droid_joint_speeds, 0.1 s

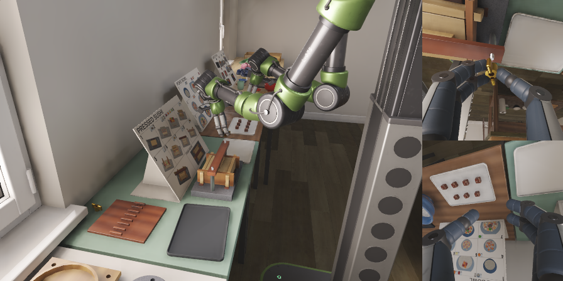R joints 30 -11 123 -40 -78 -112, 380 -482 1010, 23 -19 -96, 12 98 -17, 39, tips 0 -29 145, 12 28 146, -12 28 146. L joints -37 21 76 39 -78 138, 436 -171 951, -27 -4 -96, 11 -99 1, 8, tips 0 13 145, 12 -14 146, -12 -11 147. Torso joints 757. Base. Camera 186 951 1428, 24 -88 -41, -96 -27 0

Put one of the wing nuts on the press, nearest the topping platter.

[0.00, 0.00, 0.00, 0.00, 0.00, 0.00, 0.69, 0.000, 0.000, 0.000, 0.000, 0.000, 0.000, 0.000, 0.000, 0.000, 0.00, 0.01, -0.08, 0.01, 0.05, -0.04, 1.00, 0.000, 0.000, 0.000, 0.000, 0.000, 0.000, 0.000, 0.000, 0.000, 0.000, 0.000, 0.000, 0.00]
